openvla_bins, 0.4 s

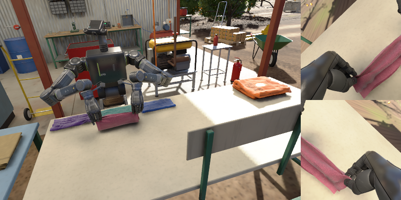R -310 114 1106, 9 80 60, 46 50 -73, 1, tips 16 33 124, 21 49 125, 3 49 126, -12 47 122, -28 88 110. L -101 75 1149, -3 82 57, -6 -57 82, 0, tips 15 -37 124, 22 -52 126, 2 -50 126, -13 -47 122, -27 -48 110. Base. Camera 1516, -6 -87 -48

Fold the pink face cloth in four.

137 163 114 136 126 131 0 128 128 128 128 128 128 128 128 128 128 128 128 128 128 128 138 163 113 137 128 128 0 128 128 128 128 128 128 128 128 128 128 128 128 128 128 128 128 128 128
